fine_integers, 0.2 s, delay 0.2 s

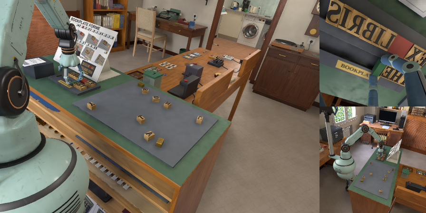R 314 -448 895, 0 -7 -100, -100 6 0, 94, tips 0 -111 126, 23 13 148, -23 14 148. Base. Camera -586 164 1412, 43 -74 -51, -81 -57 14
31399,-44765,89511,21235,-22483,698,9393,0,-11137,12620,2319,1288,14782,-2279,1449,14764,0,0,0

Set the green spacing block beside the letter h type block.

31181,-45082,89208,21674,-22933,-309,7847,0,-11127,12622,1624,1231,14610,-1636,1362,14599,-1,-1,0
